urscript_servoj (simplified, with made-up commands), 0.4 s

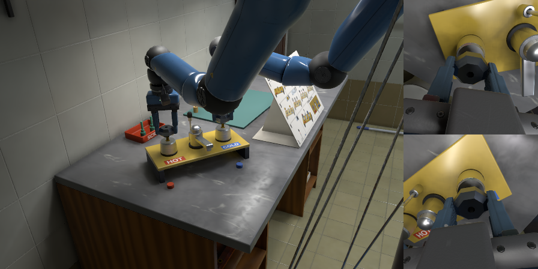R joints -19 24 78 0 -102 56, 554 -55 143, 0 1 -100, -61 -79 -1, 47. L joints -9 30 68 0 -99 -29, 605 136 142, 0 0 -100, -62 -79 0, 47. Torso joints 787. Base. Camera -223 632 601, 71 -54 -45, -63 -78 -5
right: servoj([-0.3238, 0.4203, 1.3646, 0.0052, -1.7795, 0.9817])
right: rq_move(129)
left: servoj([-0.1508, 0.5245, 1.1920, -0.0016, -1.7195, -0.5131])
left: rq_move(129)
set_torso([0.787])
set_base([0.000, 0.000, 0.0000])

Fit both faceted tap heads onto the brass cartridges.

right: servoj([-0.3224, 0.4351, 1.2121, 0.0048, -1.6525, 0.9797])
right: rq_move(155)
left: servoj([-0.1488, 0.5453, 1.0312, -0.0002, -1.5831, -0.5152])
left: rq_move(155)
set_torso([0.786])
set_base([0.000, 0.000, -0.0001])
